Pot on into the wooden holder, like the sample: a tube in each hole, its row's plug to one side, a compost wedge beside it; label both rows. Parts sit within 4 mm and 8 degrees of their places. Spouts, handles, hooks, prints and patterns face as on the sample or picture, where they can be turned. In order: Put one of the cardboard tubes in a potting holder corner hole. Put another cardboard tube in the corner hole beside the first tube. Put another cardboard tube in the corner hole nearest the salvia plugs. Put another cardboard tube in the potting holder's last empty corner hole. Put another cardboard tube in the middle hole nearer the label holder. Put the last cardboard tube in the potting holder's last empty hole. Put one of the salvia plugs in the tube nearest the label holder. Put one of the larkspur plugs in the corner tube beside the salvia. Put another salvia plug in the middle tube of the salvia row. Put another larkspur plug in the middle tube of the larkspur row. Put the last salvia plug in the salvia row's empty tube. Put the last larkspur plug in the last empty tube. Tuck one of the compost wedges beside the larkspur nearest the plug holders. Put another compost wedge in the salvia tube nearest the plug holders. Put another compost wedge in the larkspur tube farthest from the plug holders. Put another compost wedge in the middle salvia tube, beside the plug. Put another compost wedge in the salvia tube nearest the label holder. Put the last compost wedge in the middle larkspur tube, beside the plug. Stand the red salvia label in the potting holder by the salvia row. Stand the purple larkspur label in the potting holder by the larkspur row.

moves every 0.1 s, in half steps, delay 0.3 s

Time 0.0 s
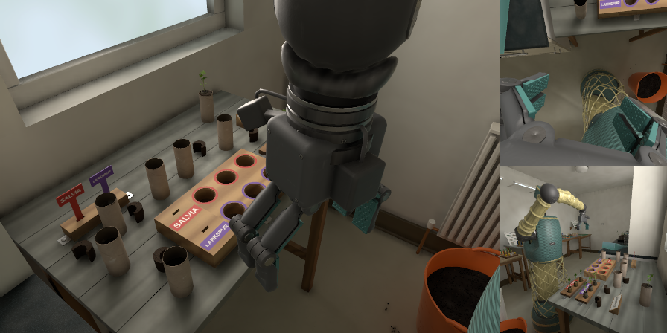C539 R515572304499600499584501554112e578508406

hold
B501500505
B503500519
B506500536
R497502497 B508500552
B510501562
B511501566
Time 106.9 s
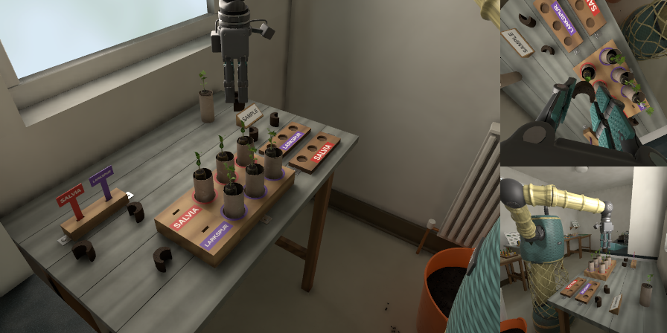C539 R492592430499600500504500400037e609522461

R563532457498538499500
R553554465499538498500
R536574472499536498500
R519582484500534500500
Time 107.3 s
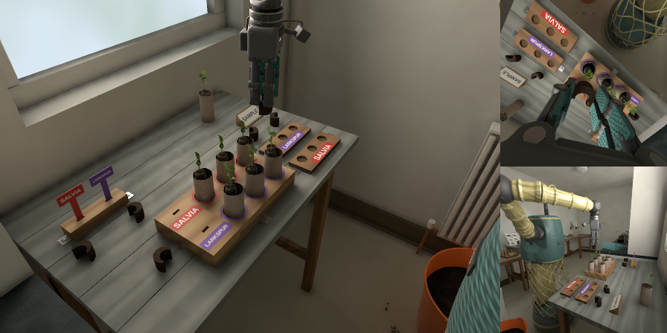C539 R509589417499600500472500404037e621517461

R498576499500524500500e483524510
R482560512500512500500e475528510
R477540515500506500500
R482522512
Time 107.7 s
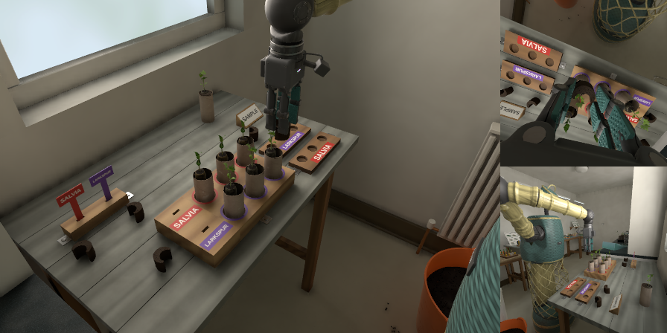C539 R518603412499600500447499415037e624518462

hold
R498500501
hold
hold
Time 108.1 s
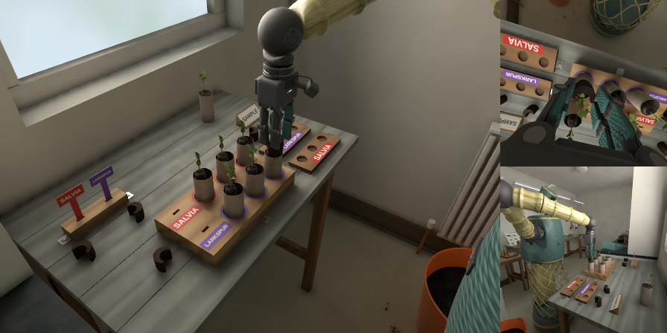C539 R514613414500600500442500419037e619523463

hold
R501502498
R500506500500498500500
R500510500
R498510499
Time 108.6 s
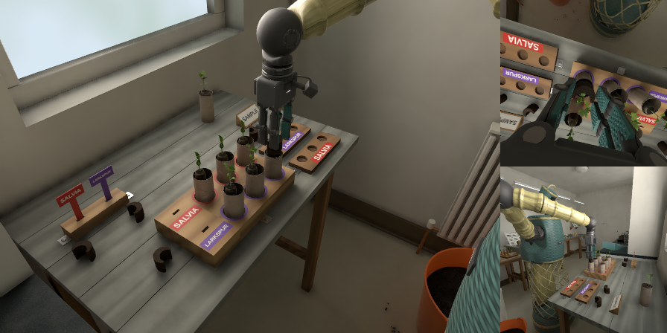C539 R514613415499600500442499419037e619523463

R498510499
R500510500
R501512498
R501510498
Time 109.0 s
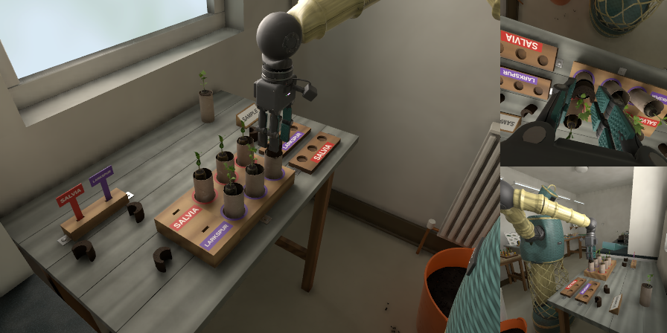C539 R514615415499600500442499418037e618524463

R500510500
R500510500
R500512500
R500510500
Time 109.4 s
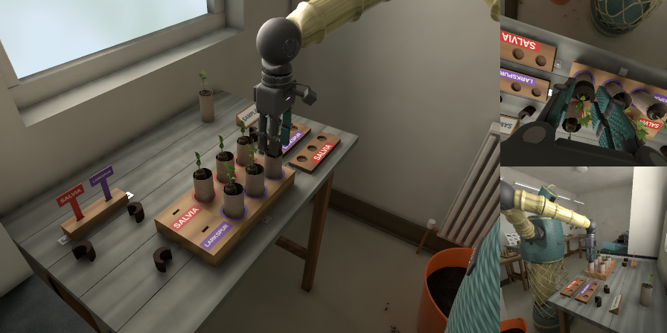C539 R514617415499600500442499418037e618524464

R501510498
R501510498500500500515
hold
R498502499
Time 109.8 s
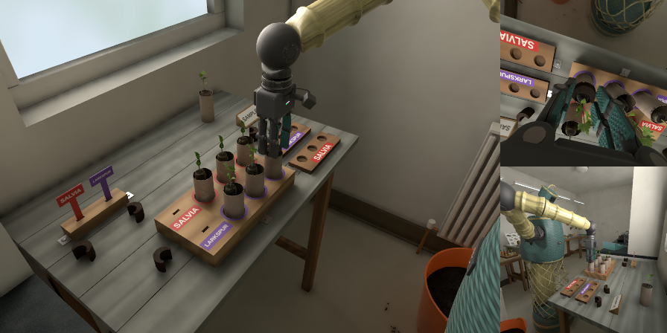C539 R514619415499600500442499418037e617525464

hold
hold
hold
R500486500
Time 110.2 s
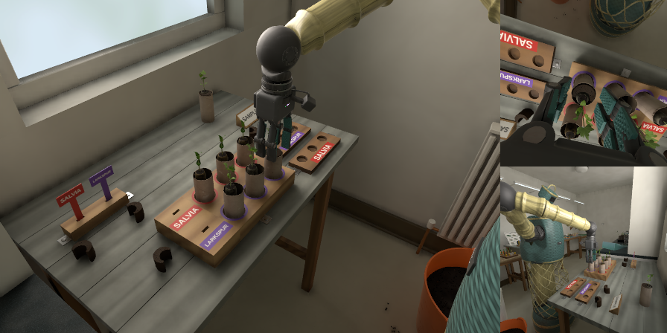C539 R514621415499600500442499418052e617526464

R500470500
R500444500500498500500
R499422504500494500500
R494412521500488500500
R489420542500480500500e523492500
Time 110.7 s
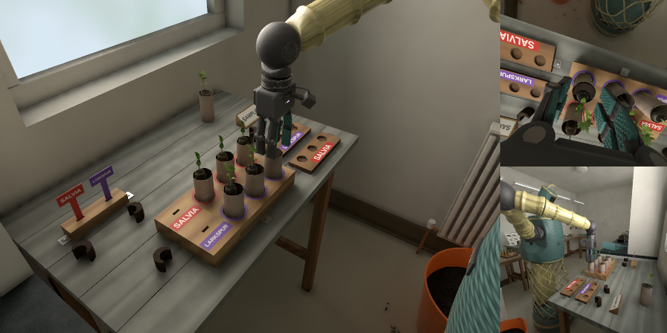C539 R514618415499600500442499418052e618525464

R483450570501476498500
R478484591501476498500
R475516601500476500500
R475534601500474500500
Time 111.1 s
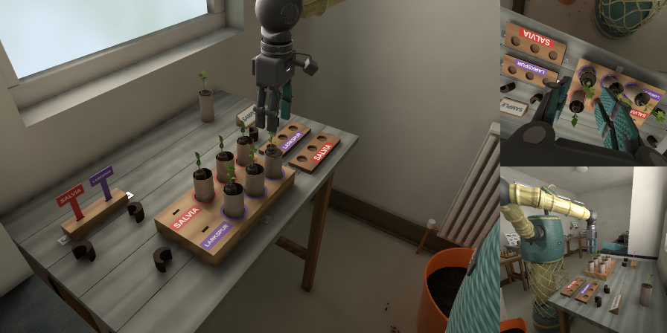C539 R513601419499600500450499413052e623520462

R475546601500474500500
R476554597502474501500
R478564589502476501500
R480572582502476501500
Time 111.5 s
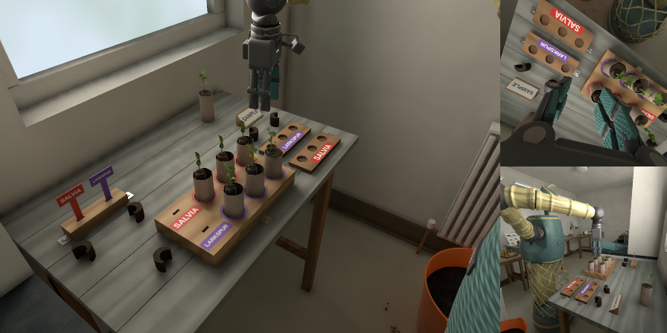C539 R508602440499600499467499406052e624526465

R483584570502474501500
R485594554502474501500
R491590533502478501500e487548511
R495576517501482502500e491544510
